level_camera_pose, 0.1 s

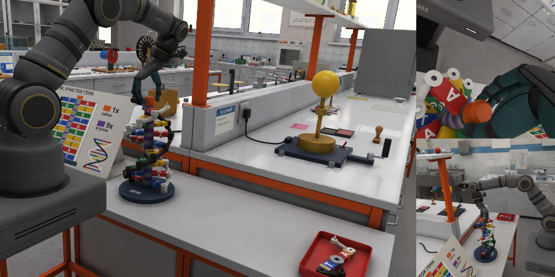R -160 186 1046, 16 98 7, -91 17 -37, 29, tips 13 18 105, 18 59 106, 4 60 105. Base. Camera 487, 2 27 96, 100 -7 0
R460546511516598507409517463029t500500500i500500500m500500500 B500500500

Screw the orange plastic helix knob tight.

R460546512516598508412518457023t499500500i500499500m500495500
